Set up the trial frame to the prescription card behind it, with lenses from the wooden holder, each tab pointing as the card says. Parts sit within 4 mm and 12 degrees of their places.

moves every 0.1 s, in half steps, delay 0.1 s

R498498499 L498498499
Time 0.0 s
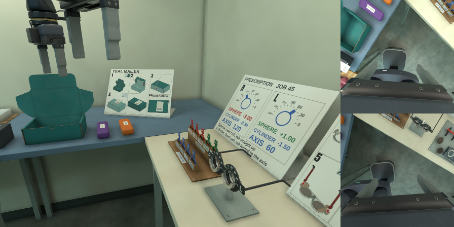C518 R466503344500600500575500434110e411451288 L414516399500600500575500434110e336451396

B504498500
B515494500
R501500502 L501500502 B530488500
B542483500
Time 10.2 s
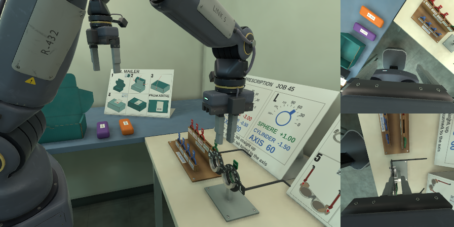C518 R533556371500600500596500527020e482467319 L447516415500600500575500434110e369451413

R482498608
R481498612
R480498610
R480498610
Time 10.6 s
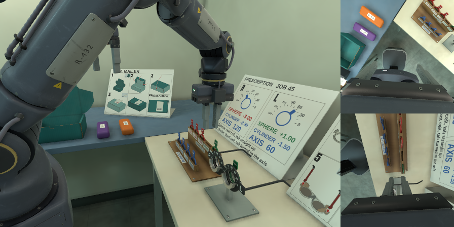C518 R529556392500600499596501527020e487471329 L447516415500600500575500434110e369451412

R480498610
R482498608
R482500608
R482502608
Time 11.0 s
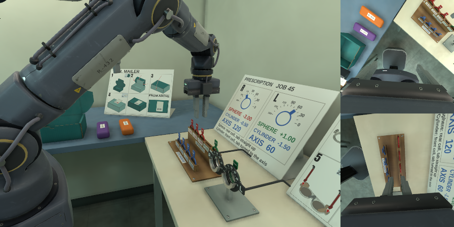C518 R525556416500600499596501527020e490477346 L447516415500600500575500434110e369451412

R484514601
R485528590
R489546562
R495554531
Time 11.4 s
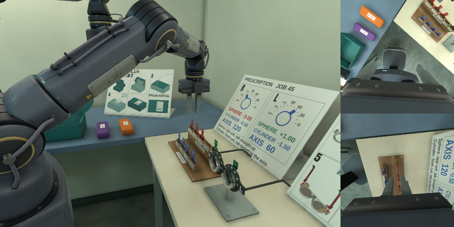C518 R521562438500600499596501527020e489490368 L447516415500600500575500434110e369451412

R497546509
R498532501
R499516498
hold
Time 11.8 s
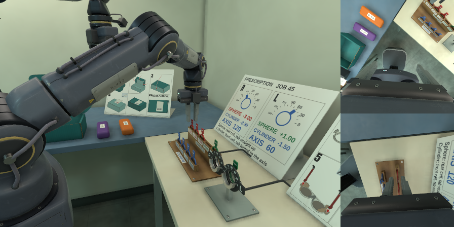C518 R521570440500600499596500527020e490494370 L447516415500600500575500434110e369451412

R498498499
hold
R498498499500500500480
hold
hold
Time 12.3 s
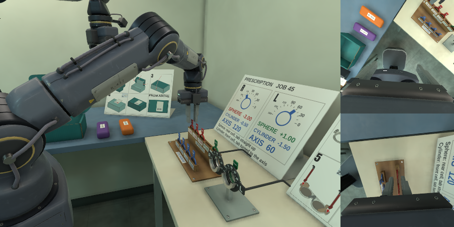C518 R521570440500600500596500527017e490494370 L447516415500600500575500434110e369451412

hold
hold
hold
R498494499
R498482499
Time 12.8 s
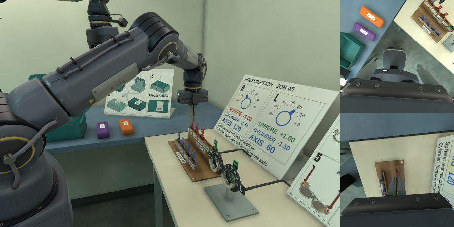C518 R521570440500600500596500527002e490494370 L447516415500600500575500434110e369451412

R498464499
R497440497
R499422488e494478485
R502420466
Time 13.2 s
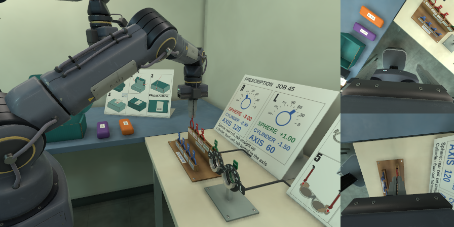C518 R521563439500600500596500527002e489491369 L447516415500600500575500434110e369451412

R505432440
R509452416
R508474402
R511490395
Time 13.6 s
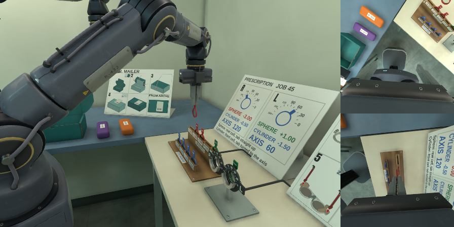C518 R523548425500600500596500527002e489478352 L447516415500600500575500434110e369451412

R511496395
R510498393500500500500
R509498395
R510498393
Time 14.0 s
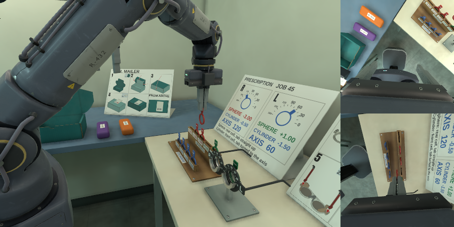C518 R526547402500600500596500527002e486470334 L447516415500600500575500434110e369451412

R510498393
R510498393
R511500395
R508508408
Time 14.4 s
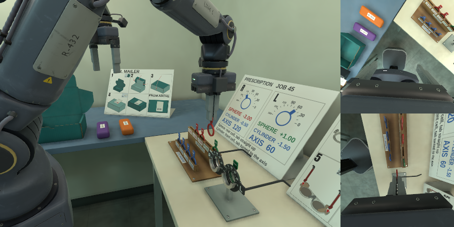C518 R530547378500600500596500527002e479464320 L447516415500600500575500434110e369451413

R505518426
R503524453
R500524479
R498516494
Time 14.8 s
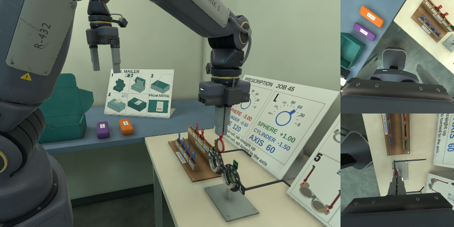C518 R531551365500600500596500527002e477463316 L447516415500600500575500434110e369451413

hold
hold
hold
R498508501
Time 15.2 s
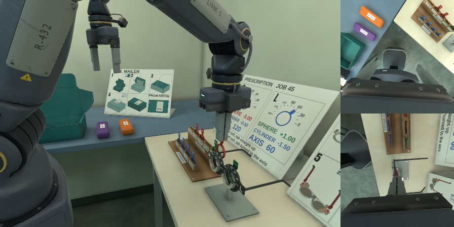C518 R532553364500600500596500527002e477464316 L447516415500600500575500434110e369451413

R498520499
R498526499
R498524499
R496520499
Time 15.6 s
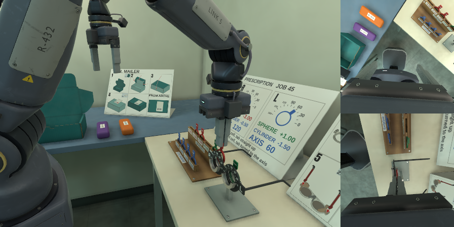C518 R532558364500600500596500527002e479465317 L447516415500600500575500434110e369451413

R498516501
R498512501
R498506499
R498502499
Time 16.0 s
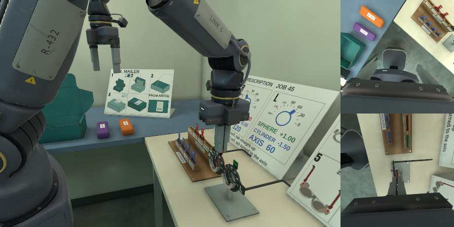C518 R532562364500600500596500527002e480466317 L447516415500600500575500434110e369451413

hold
hold
R498500499500500500510
R498500499500500500508
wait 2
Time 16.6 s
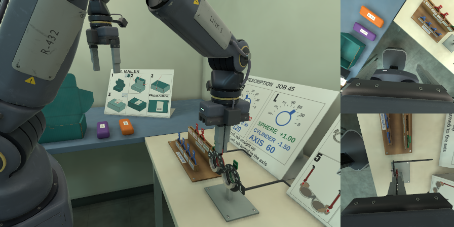C518 R532562364500600500596500527010e481466317 L447516415500600500575500434110e369451413

hold
hold
R496490501
R496476501
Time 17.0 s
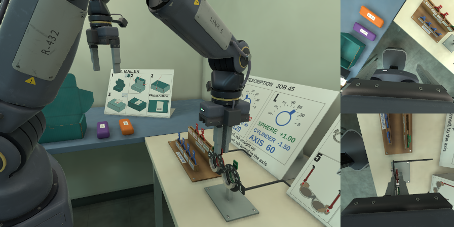C518 R532562364500600500596500527010e481466317 L447516415500600500575500434110e369451413

R493468512
R485472534e499498504
R475482557500500500510e506504515
R467490579e513508530
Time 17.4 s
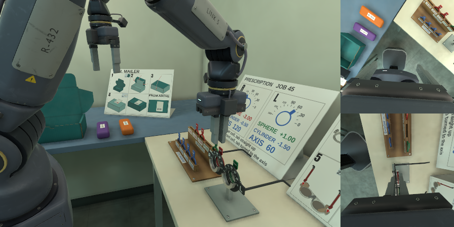C518 R530557369500600500596500527010e479465317 L447516415500600500575500434110e369451413

R459494595e518510540
R458498598
R461508593
R462524590
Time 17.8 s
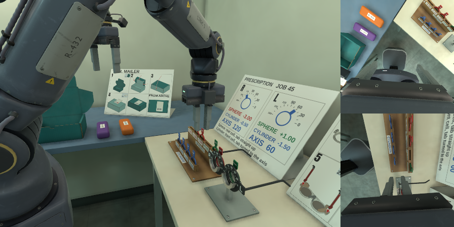C518 R521556389500600500596500527020e483467326 L447516415500600500575500434110e369451413

R468546576
R476568553
R484576532
R490572515
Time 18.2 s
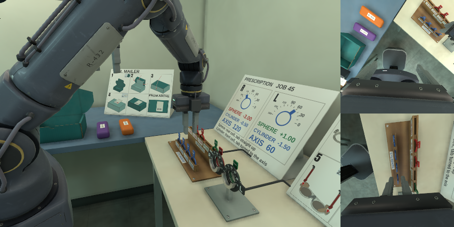C518 R515568403499600500596501527020e488473338 L447516415500600500575500434110e369451412

R495554504
R498540499
R498522499
R498508501
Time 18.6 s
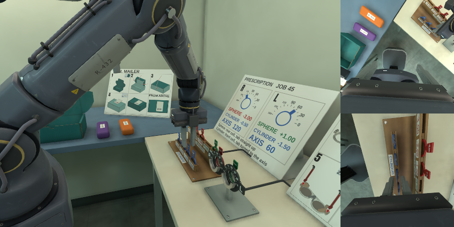C518 R515580405499600500596500527020e492478343 L447516415500600500575500434110e369451412

hold
hold
R498498499
R498498499500500500480
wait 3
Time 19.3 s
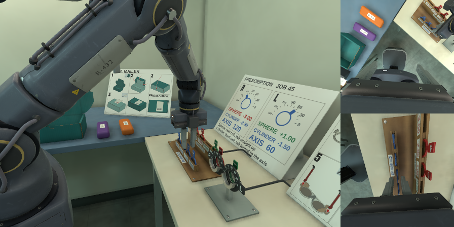C518 R515580405499600500596501527020e492479343 L447516415500600500575500434110e369451412

hold
hold
hold
hold
R498490499
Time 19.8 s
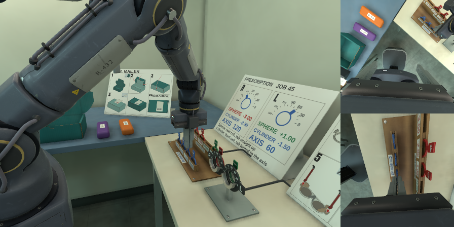C518 R515580405499600500596501527002e492479343 L447516415500600500575500434110e369451412

R498474499
R498452499502500499500
R498432499504500499500
R501416489507500502500
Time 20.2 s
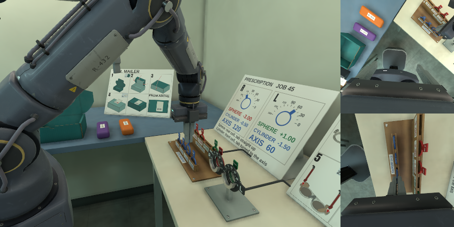C518 R515571404500600501596500527002e489474340 L447516415500600500575500434110e369451412

R504408478512500505500
R510412462516500504500
R514422442518500505500
R518442426521500506500
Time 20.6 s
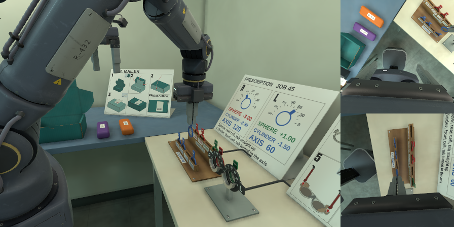C518 R517554398497599511596500527002e484468330 L447516415500600500575500434110e369451412

R521468415521500506500
R525484407520500504500
R524494405520500504500
R525500407518500505500
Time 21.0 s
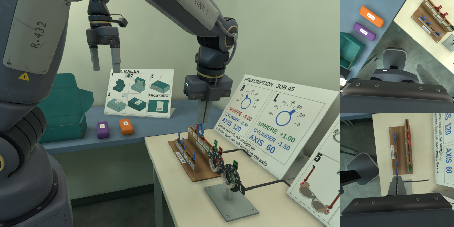C518 R523548377492596528596500527002e473462311 L447516415500600500575500434110e369451413

R525502407518500505500
R525502403518500505500e491506461
R525500403518500505500
R522506412516498504500
